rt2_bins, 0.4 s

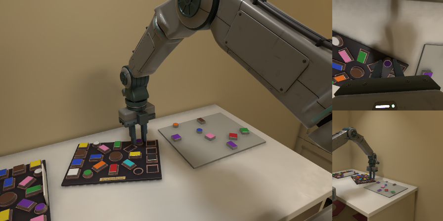R 673 102 26, -1 1 -100, 15 -99 -1, 29. Base. Camera 31 319 469, 80 -40 -45, -45 -89 -1

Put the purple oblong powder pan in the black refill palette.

0 115 108 145 128 128 124 189 128 128 128
